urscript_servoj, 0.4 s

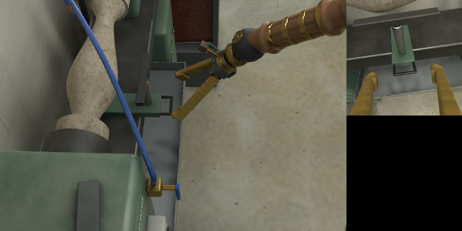R joints -58 30 106 70 21 86, 449 893 913, 0 65 -76, 100 -1 0, 140. Camera -454 775 2126, 56 9 -82, 6 -100 -7
servoj([-1.0125, 0.5241, 1.8519, 1.2219, 0.3725, 1.5051])
rq_move(0)

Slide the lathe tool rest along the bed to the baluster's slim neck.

servoj([-1.0324, 0.5953, 1.8099, 1.3140, 0.3545, 1.4266])
rq_move(84)
